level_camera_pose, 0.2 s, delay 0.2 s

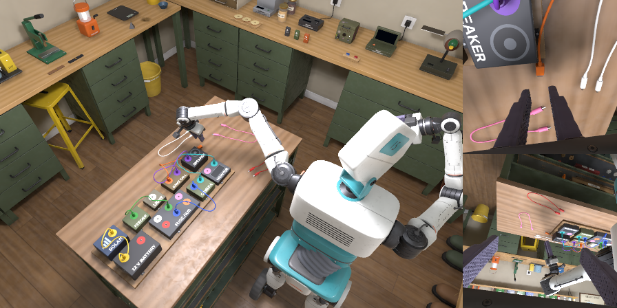R 594 944 879, -72 61 33, -41 0 -91, 128. L -152 1233 1119, 19 93 32, -85 0 52, 28. Base. Camera 1325, 1 77 63, 100 -1 0
R648736470428561533459500409128 L462808530519593532415500552028 B500500500

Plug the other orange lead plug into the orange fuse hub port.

L461817530521594528420500559033
